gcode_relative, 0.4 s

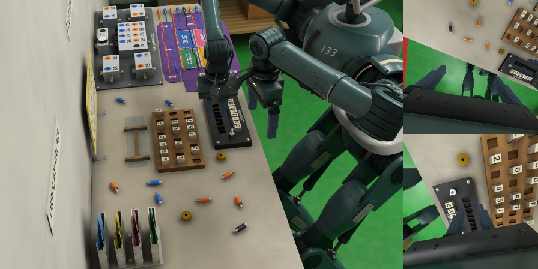R 386 -69 82, 0 -1 -100, 98 -18 0, 32. L 360 187 239, 0 0 -100, 0 -100 0, 110. Base. Camera 830 1209 1083, -23 -75 -62, -95 31 -2

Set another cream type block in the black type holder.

T1 G91 G1 X64.5 Y-20.1 Z-21.5
